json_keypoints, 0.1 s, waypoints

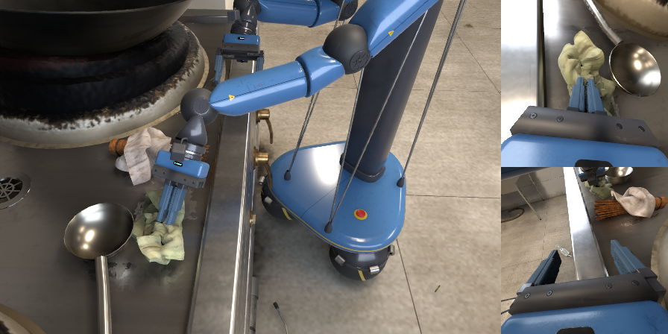R 404 -149 838, 66 56 -50, 65 -76 0, 94. L 765 57 782, 67 30 -68, 48 -87 9, 8. Camera 944 500 1379, -47 -52 -71, -74 67 0
{"right": {"points": [324.7, -216.3, 897.9, 366.5, -105.5, 837.8, 440.7, -192.0, 838.0]}, "left": {"points": [685.3, 20.7, 864.1, 771.8, 44.5, 783.2, 758.4, 68.6, 780.8]}}

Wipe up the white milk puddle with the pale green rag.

{"right": {"points": [325.4, -216.3, 897.3, 367.1, -105.5, 837.0, 441.4, -192.0, 837.2]}, "left": {"points": [686.7, 21.8, 859.3, 771.9, 47.2, 777.7, 759.4, 69.5, 775.6]}}
